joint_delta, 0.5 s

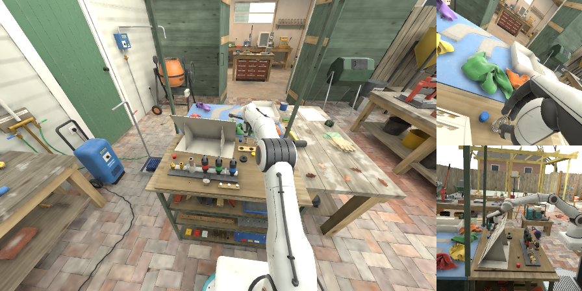R joints -6 51 53 -36 48 25, 908 55 91, 4 0 -100, 95 -32 4, 18, tips 22 46 177, 33 86 178, 9 86 178, -14 57 89, -30 57 80. Torso joints 455. Base. Head 6 40. Camera 28 166 712, 76 9 -64, 11 -99 0

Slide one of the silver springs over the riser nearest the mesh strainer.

R498370642500486507485t501510497i499495499m500494498r499502492l499502494 B500500500
